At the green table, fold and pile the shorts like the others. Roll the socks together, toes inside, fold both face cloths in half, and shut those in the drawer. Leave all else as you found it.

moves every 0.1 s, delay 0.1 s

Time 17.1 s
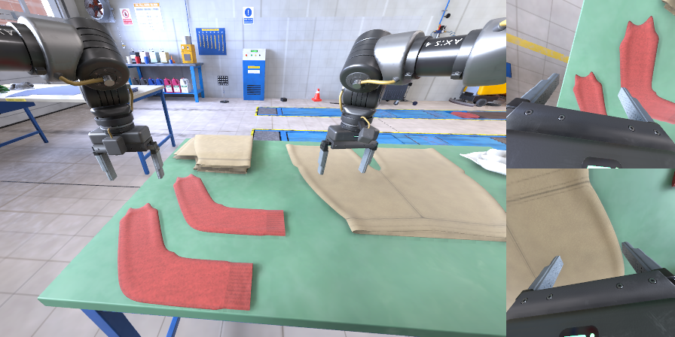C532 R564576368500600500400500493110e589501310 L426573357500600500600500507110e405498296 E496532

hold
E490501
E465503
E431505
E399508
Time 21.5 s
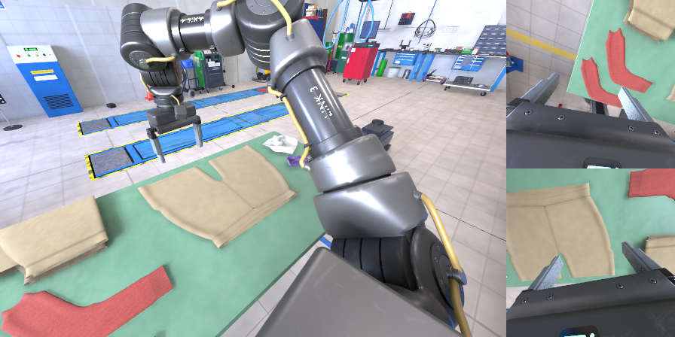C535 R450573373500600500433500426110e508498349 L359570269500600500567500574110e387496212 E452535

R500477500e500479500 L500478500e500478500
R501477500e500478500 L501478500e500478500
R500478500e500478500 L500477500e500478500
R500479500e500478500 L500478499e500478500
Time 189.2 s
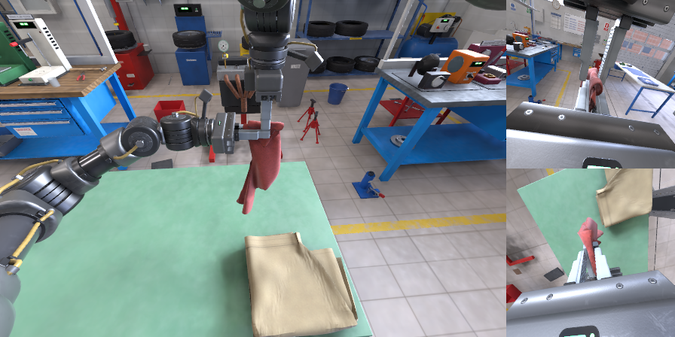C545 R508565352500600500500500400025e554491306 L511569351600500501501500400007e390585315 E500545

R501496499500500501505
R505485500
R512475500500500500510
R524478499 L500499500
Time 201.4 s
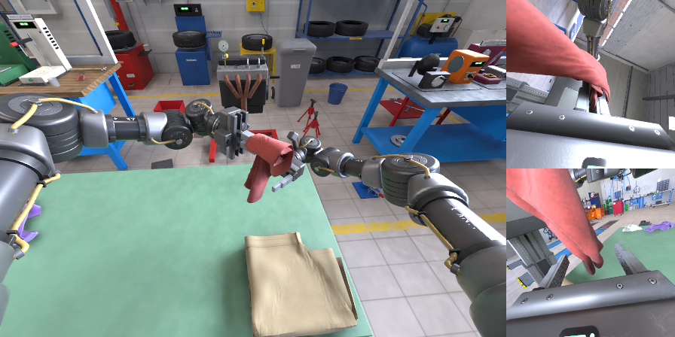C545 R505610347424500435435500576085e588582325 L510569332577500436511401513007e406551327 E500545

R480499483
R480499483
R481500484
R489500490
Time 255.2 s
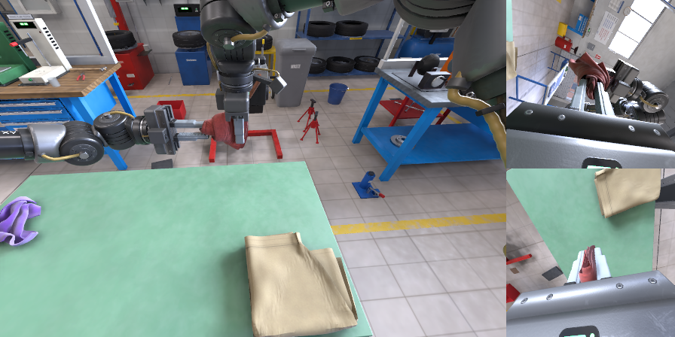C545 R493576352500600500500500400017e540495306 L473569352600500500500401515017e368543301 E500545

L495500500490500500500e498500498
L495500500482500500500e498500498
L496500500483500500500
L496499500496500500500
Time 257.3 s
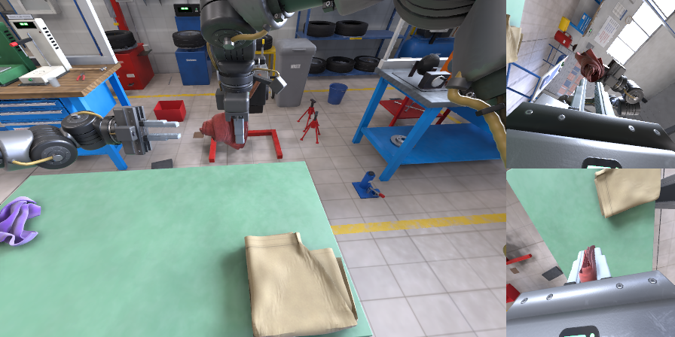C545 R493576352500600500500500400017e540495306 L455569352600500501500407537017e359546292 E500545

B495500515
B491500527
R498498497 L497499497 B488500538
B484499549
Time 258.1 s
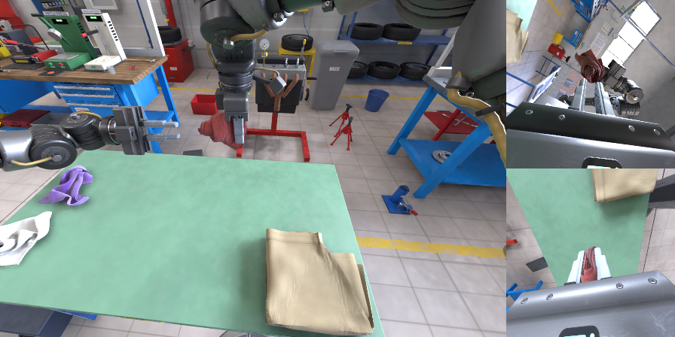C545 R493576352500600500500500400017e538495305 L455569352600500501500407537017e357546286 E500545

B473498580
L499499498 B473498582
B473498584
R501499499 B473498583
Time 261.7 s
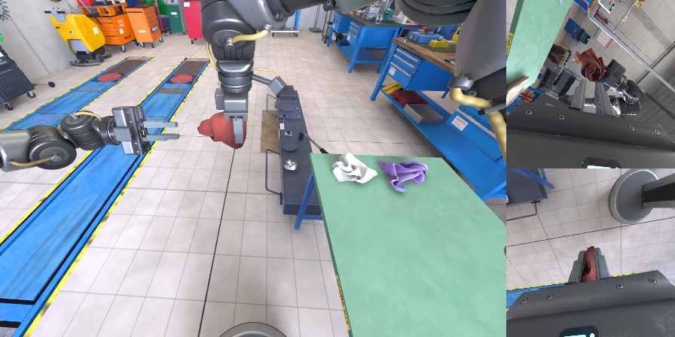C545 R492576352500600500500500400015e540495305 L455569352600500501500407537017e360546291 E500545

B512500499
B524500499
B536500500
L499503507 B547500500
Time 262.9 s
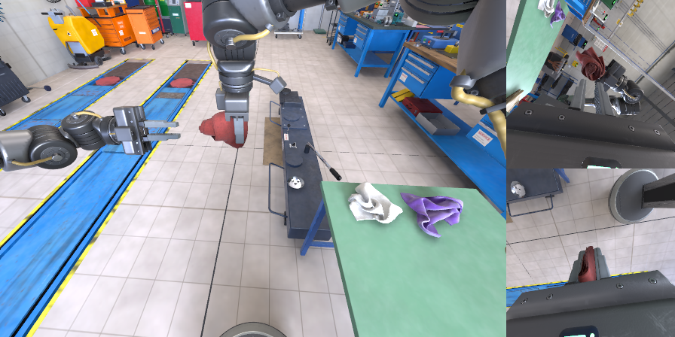C545 R493576352500600500500500400015e540495307 L455569352600500501500407537017e359546294 E500545

B538500500
B526500500
B513500500
hold
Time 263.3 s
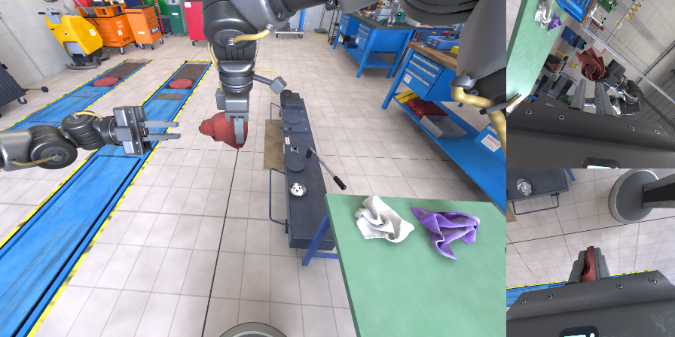C545 R493576352500600499500499400015e541495304 L455569352600500501500407538017e359546291 E500545

B500500500
B501500500
B502500500
B503500500
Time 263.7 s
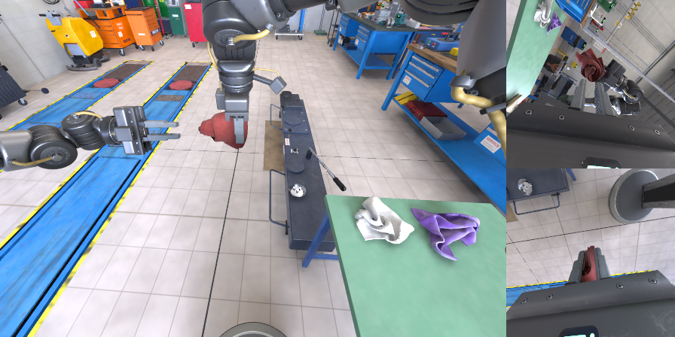C545 R493575352500600500500500400015e540495306 L455569352600500501500407537017e359546293 E500545

B504500500
B504500500
B505500500
B505500500
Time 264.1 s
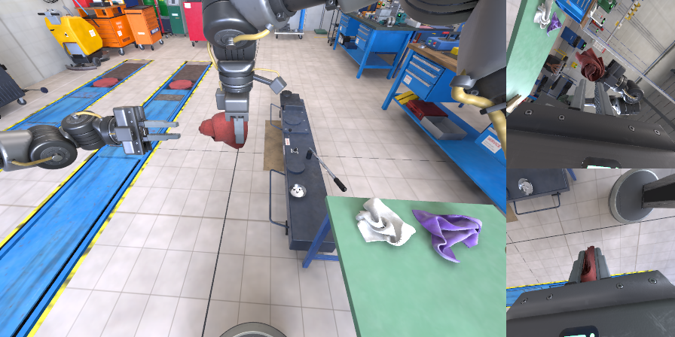C545 R493576352500600500500500400015e541495305 L455569352600500501500407537017e359546292 E500545

B506500500
B506500500
B507500500
B508500500
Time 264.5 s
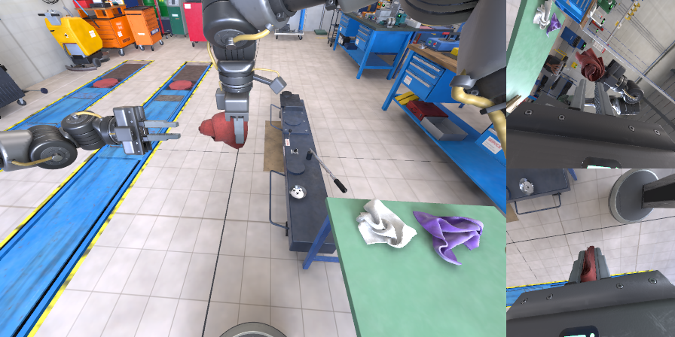C545 R493576352500600500500500400015e540495305 L455569352600500501500407537017e359546292 E500545

B509500500
B509500500
B509500500
B509500500
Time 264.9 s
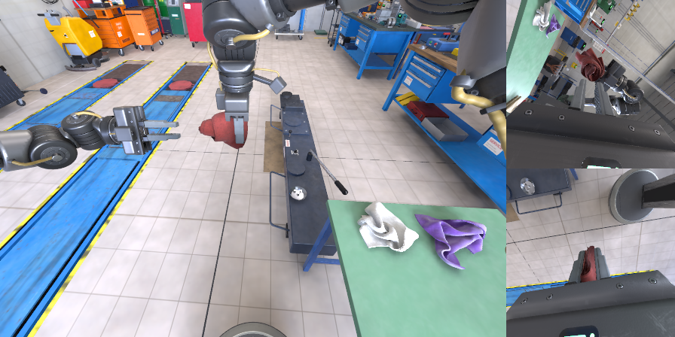C545 R493576352500600500500500400015e540495306 L455569352600500501500407537017e359546293 E500545

B509500500
B510500500
B511500500
B511500500
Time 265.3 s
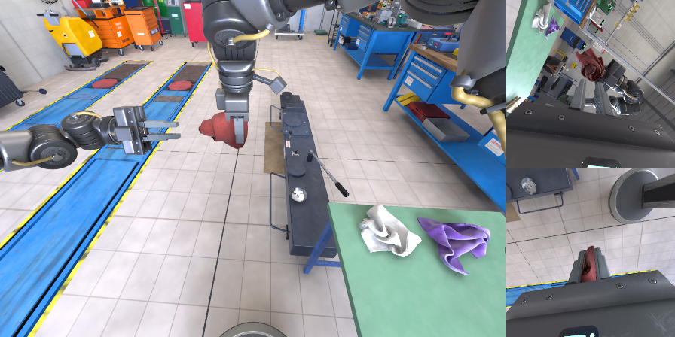C545 R493576352500600500500500400015e540495306 L455569352600500501500407537017e359546293 E500545

B511500500
B511500500
B511500500
B511500500
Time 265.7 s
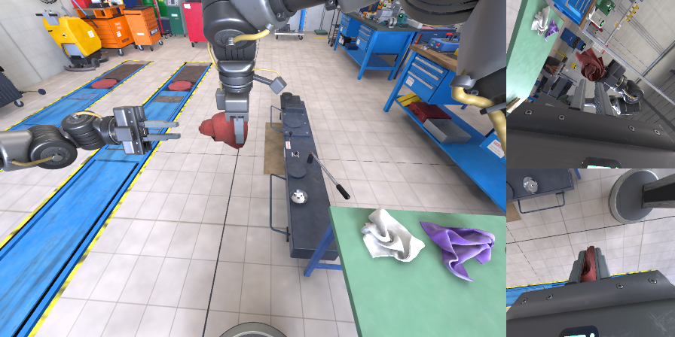C545 R493576352500600500500500400015e540495306 L455569352600500501500407537017e359546293 E500545

B511500500
B512500500
B512500500
B511500500
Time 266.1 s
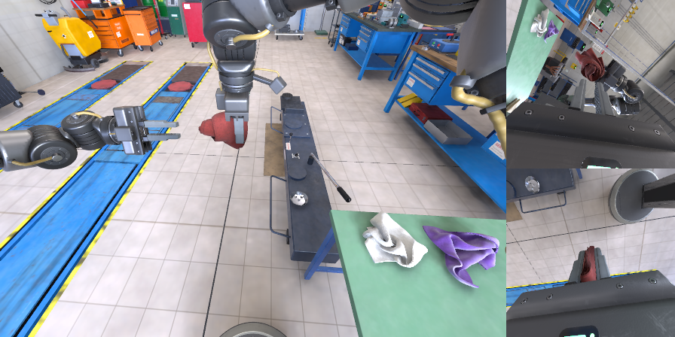C545 R493576352500600500500500400015e540495305 L455569352600500501500407537017e359546292 E500545

B511500500
B511500500
B511500500
B510500500
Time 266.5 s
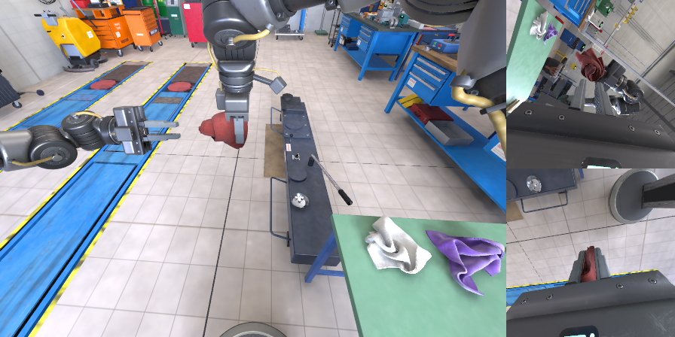C545 R493576352500600500500500400015e540495306 L455569352600500501500407537017e359546293 E500545

B510500500
B510500500
B510500500
B509500500
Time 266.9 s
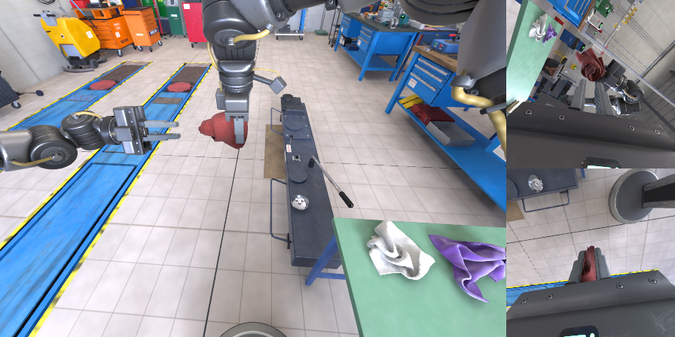C545 R493576352500600500500500400015e540495306 L455569352600500501500407537017e359546293 E500545

B509500500
B508500500
B508500500
B507500500
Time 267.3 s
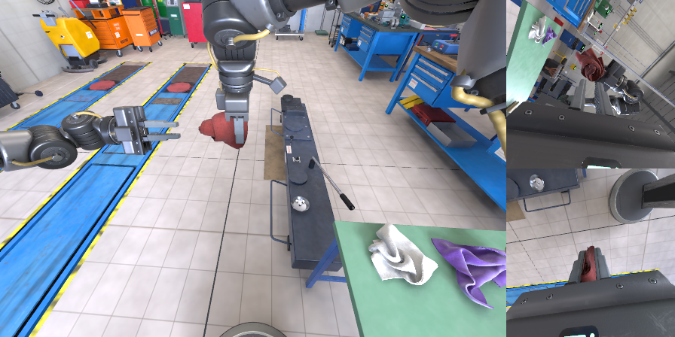C545 R493576352500600500500500400015e540495305 L455569352600500501500407537017e359546292 E500545

B507500500
B506500500
B506500500
B505500500
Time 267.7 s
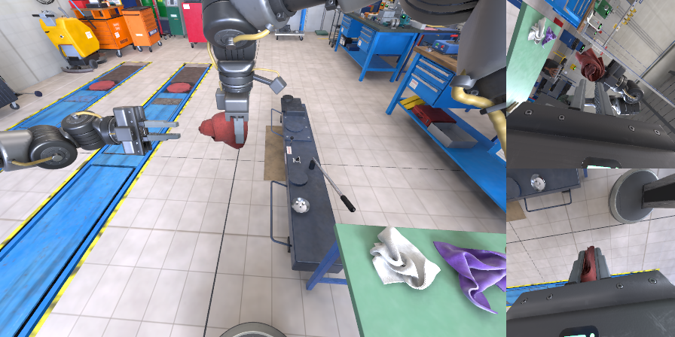C545 R493576352500600500500500400015e540495305 L455569352600500501500407537017e359546292 E500545

B504500500
B504500500
hold
B502500501
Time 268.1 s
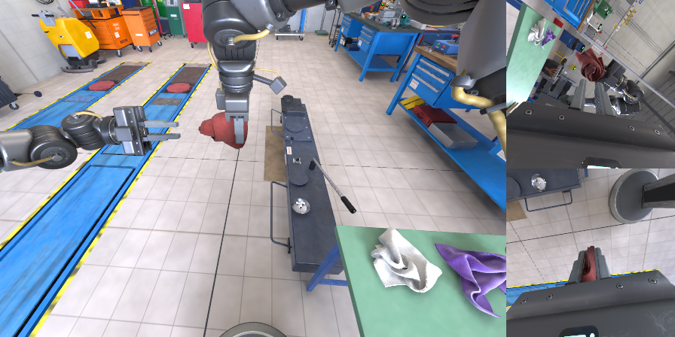C545 R493576352500600500500500400015e540495305 L455569352600500501500407537017e359546292 E500545

B502500500
hold
hold
B500500495
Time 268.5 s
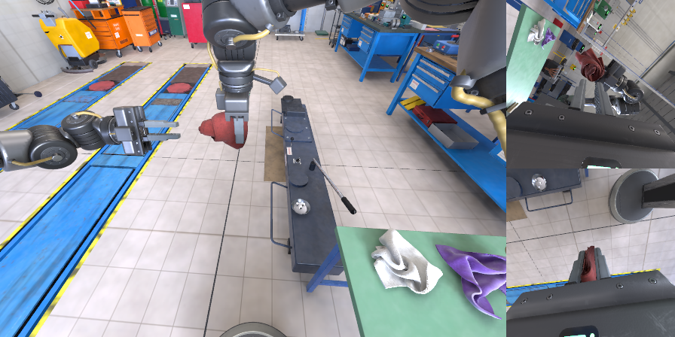C545 R493576352500600500500500400015e540495305 L455569352600500501500407537017e359546292 E500545

B501500489
B502500481
B503500474
R502500501 B504500466
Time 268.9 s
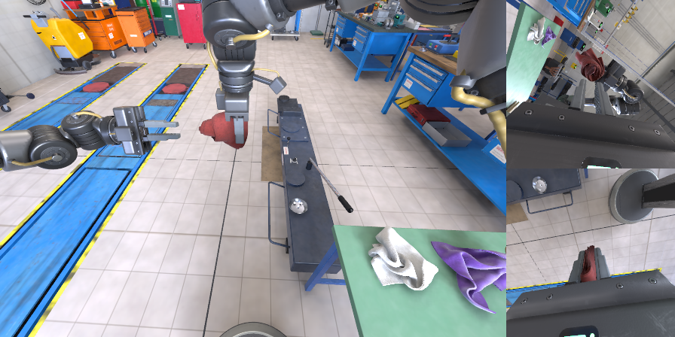C545 R493576352500600500500500400015e542495305 L455569352600500501500407537017e360546294 E500545

L502500501 B505500460
R502500500 B505500454
L502500500 B506500449
B507500443
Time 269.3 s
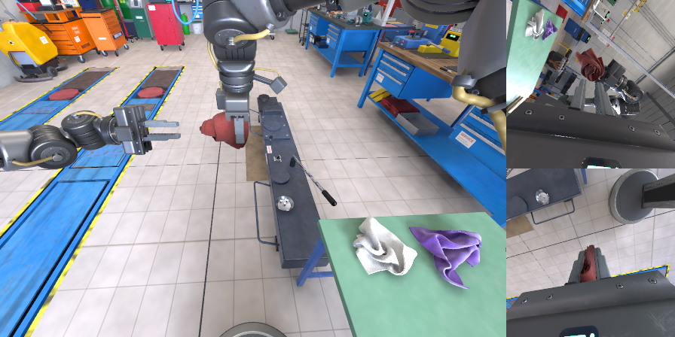C545 R493576352500600500500500400015e543495305 L456569352600500501500407537017e361546295 E500545

L501500500500501500500 B507500438
R502500501 L502500501 B507500433
B508500428
B509500424
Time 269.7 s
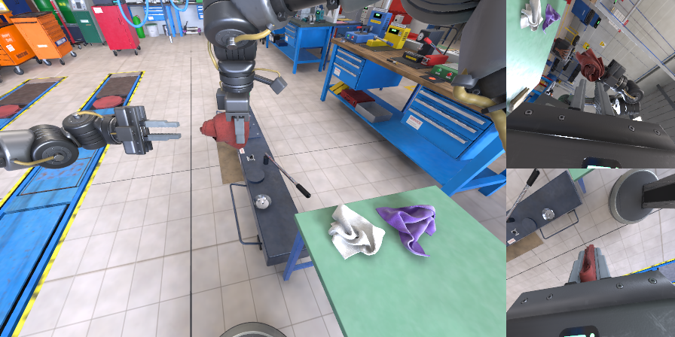C545 R493576352500600500500500400015e544494304 L456569352600500500500407537017e362546297 E500545

R501499499500501500500 B510500421
B510500417
R501500500 B510500415
B510499413
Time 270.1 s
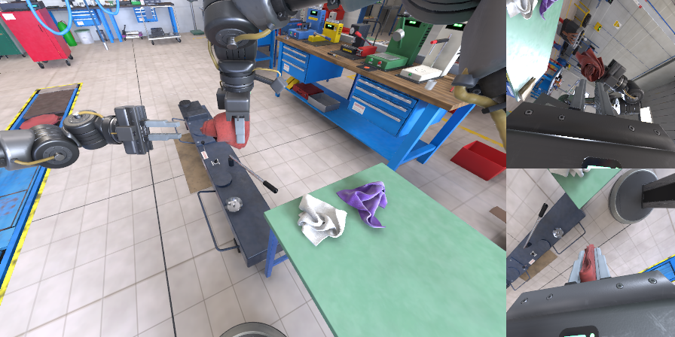C545 R493576352500600500500500400015e544494304 L456569352600500500500407537017e362546297 E500545

B510499412
B510499411
B510499411
B511499412
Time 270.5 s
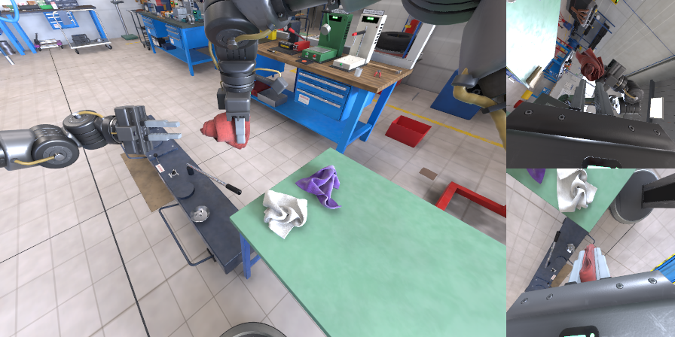C545 R493576352500600500500500400015e541495305 L456569352600500500500407537017e360546293 E500545

B510499414
R500500499500500500497 B510499415
R500499499 B510499417
B510499419
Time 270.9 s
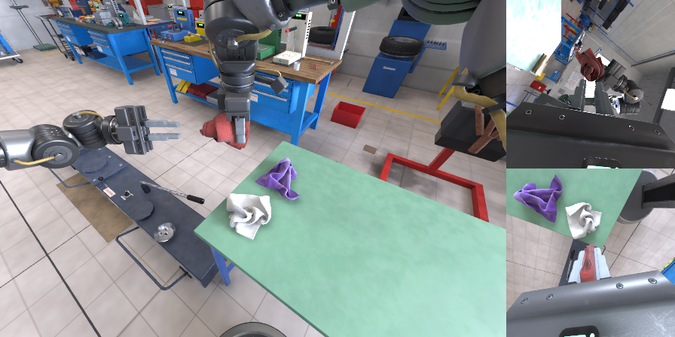C545 R493576352500600500500500400015e544495304 L456569352600500500500407537017e362546297 E500545

B509499424
B508500428
B508500431
B508500436
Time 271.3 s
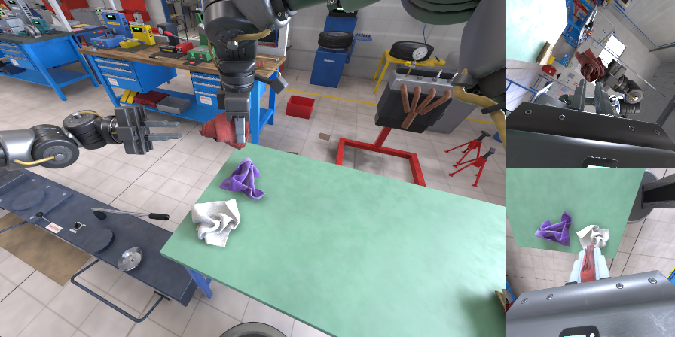C545 R493576352500600500500500400014e543494304 L456569352600500500500407537017e362546296 E500545

B507500441
R500500500 B506500447
B505500453
L499499498 B505500460
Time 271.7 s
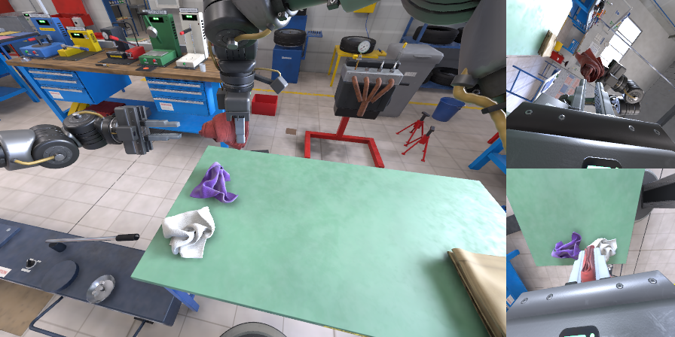C545 R493576352500600500500500400014e542495304 L456569352600500500500407537017e361546295 E500545

B504500466
R499500499 B503500473
L499500500 B503500479
R499500499 B502500486
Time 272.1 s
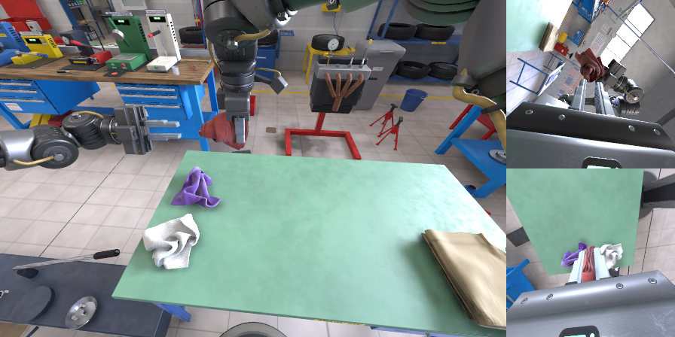C545 R493576352500600500500500400014e541495305 L456569352600500500500407537017e360546293 E500545

R498499499 L498500499500499500500 B501500493
Le500496500
R499499499
hold
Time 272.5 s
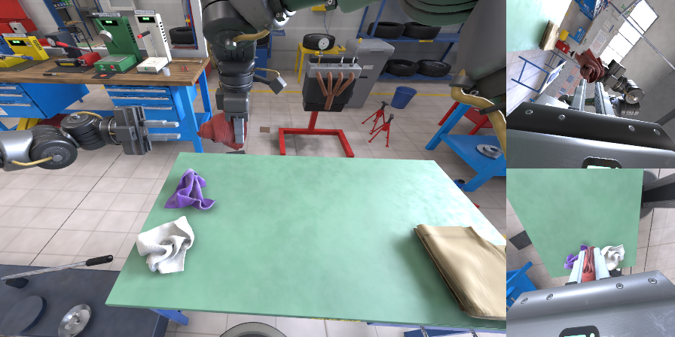C545 R493576352500600500500500400014e540495305 L455569352600500501500407537017e360545292 E500545

hold
hold
hold
E510505
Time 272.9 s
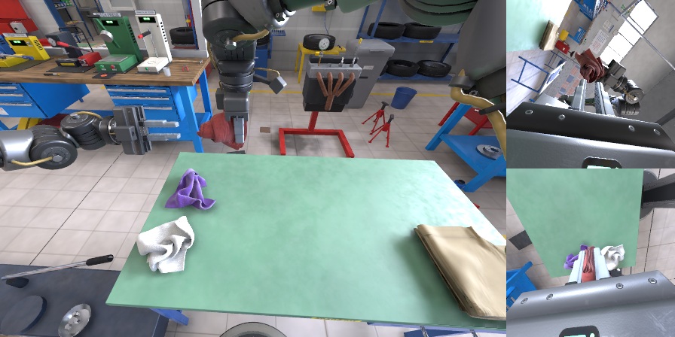C545 R493576352500600500500500400014e540495305 L455569352600500501500407537017e360545292 E500545

E531515
E554525
E562529
E548522
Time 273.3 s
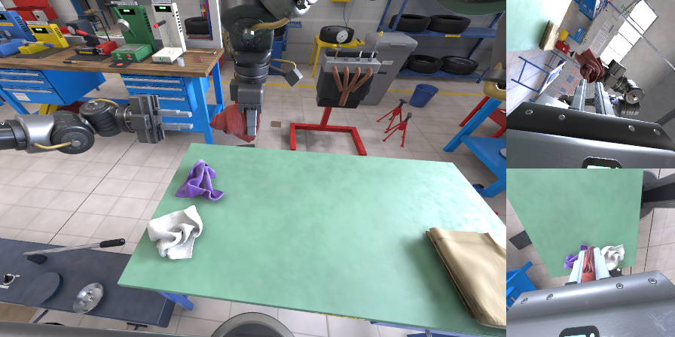C548 R509575353500600500487500401014e550494300 L472568358599500487505407537017e369544311 E508549

hold
hold
hold
hold
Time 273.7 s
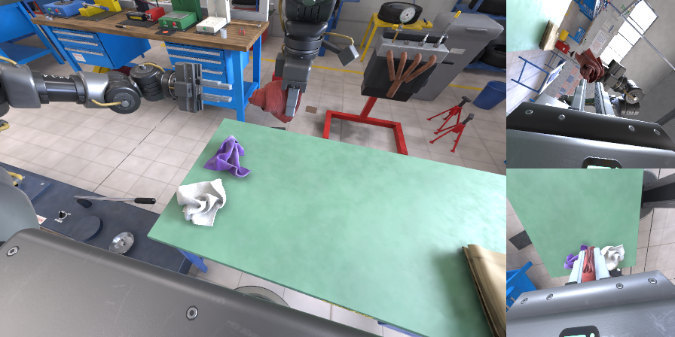C552 R524574352500600500474500403014e558493294 L488567361597500475509407536017e380543328 E515552

hold
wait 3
R500502500 L500502500
R500508500e500508500 L500508500e500508500
R500515500e500516499 L500515500e500516500
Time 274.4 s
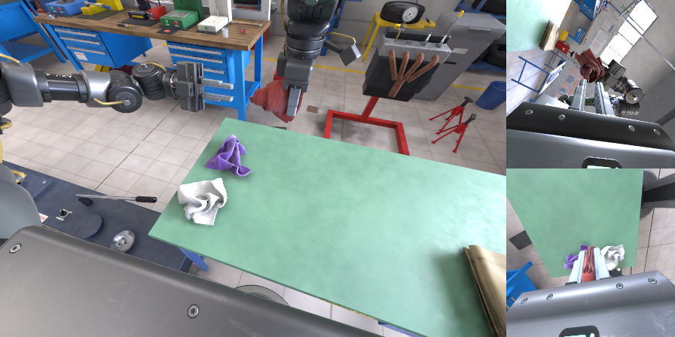C552 R524574352500600500474500404014e558493294 L488567361597500475510407536017e380543329 E515552

R500522500e500522500 L500522500e500522500
R500526500e502524502 L500526500e501524501
R500526500e502524502 L500527500e501524501
R501523500e501522500 L501524500e500523500
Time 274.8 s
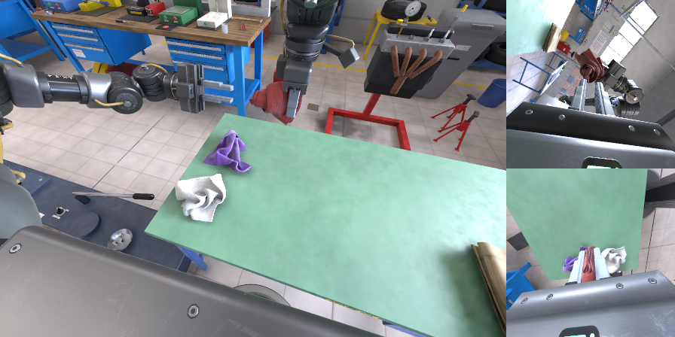C552 R524575352500600500474500403014e558494294 L488569361597500475509407536017e381543328 E515552

R501521499e500521499 L501521499e500521500
R500522499e500522500 L500521499e500522500
R500521500e500522500 L500521499e500522500
R500520500e500521500 L500520500e500521500
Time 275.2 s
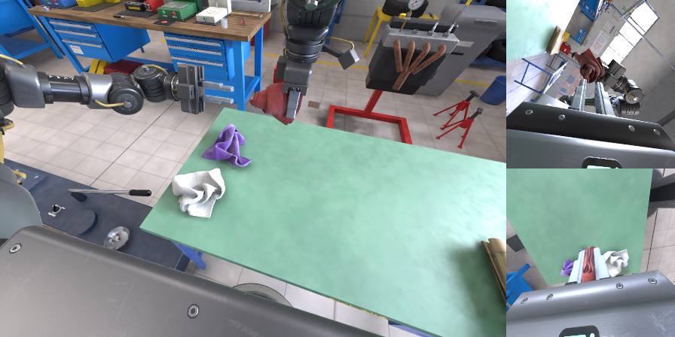C552 R524575352500600500474500404014e558493295 L488569361597500475510407536017e380543329 E515552

R500520500e500521500 L500520500e500521500
R500520500e500521500 L500520500e500521500
R500521499e500521500 L500521500e500521500
R500518499e499520498 L500518500e500520499
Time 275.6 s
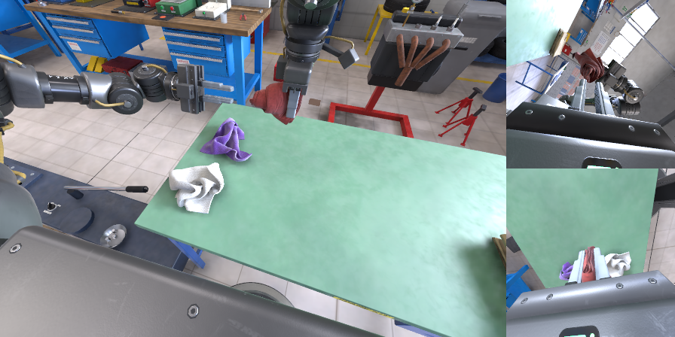C552 R524575352500600500474500404014e558493295 L488568361597500475510407536017e380543329 E515552

R501512500e498515497 L500512500e499516499
Re499507498
R500500499
hold
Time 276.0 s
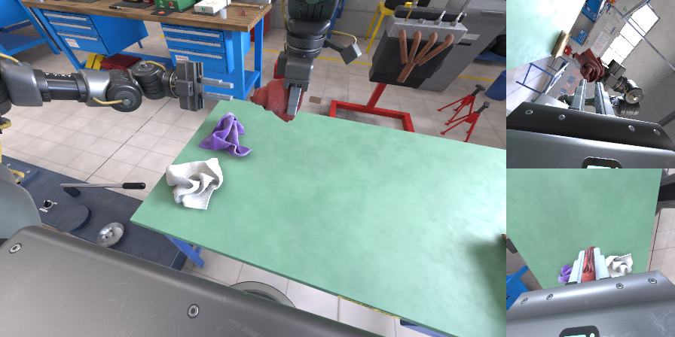C552 R524573352500600500474500403014e558492293 L488566361597500475509407536017e380542328 E515552

L501501499
hold
hold
R516504490499500500500 L500500500493500503500
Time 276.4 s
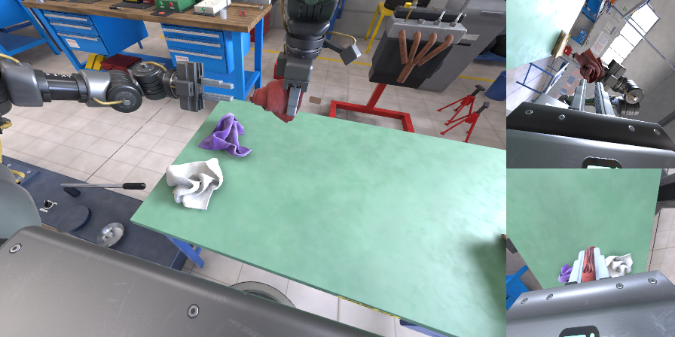C552 R524574351500600500474500404014e558493294 L488567361597500475510407536017e380542328 E515552

R531507480 L499501499485501505503e497506498
R540508475498501501500 L500502499482500507500
R540508474 L500503499482500509505
R538509475498501501500 L497504500483499511500
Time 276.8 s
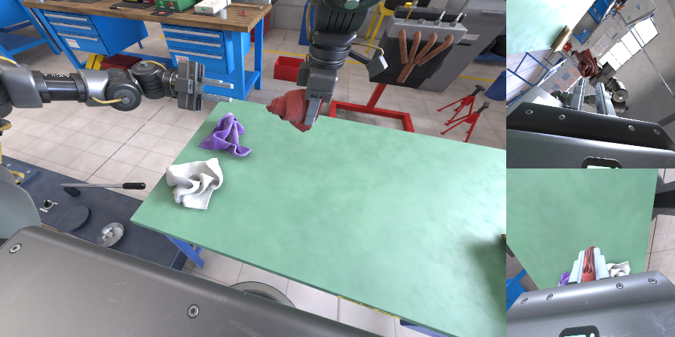C552 R538577343499600498473498404014e575490291 L488567361597503474518419556022e379543327 E515552

R537509475498501501500e539496488 L495505501484499512500
R537509475497501500500 L495506500484498512500e495496495
R538508475497501500500 L495507500484497514503e495498496
R538508475 L495508500485497515500
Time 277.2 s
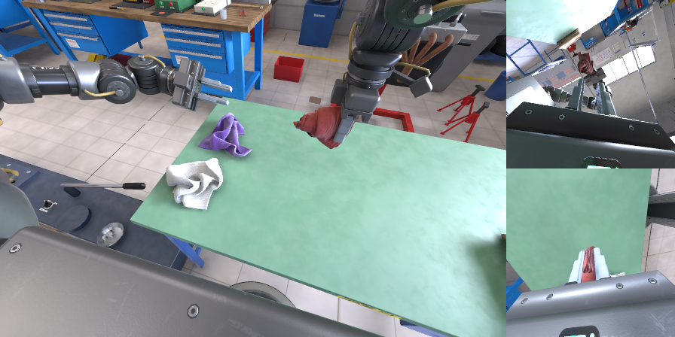C552 R554581332498600495472494404014e591488285 L486570361596514475529439574025e377542325 E515552

R539509475498500501500 L494508501485497516500
R539509475497500501500e541509486 L493509500485495517500
R538509475e540511486 L493509501486494517503
R538509475498501500500e540513484 L492510501487494518500
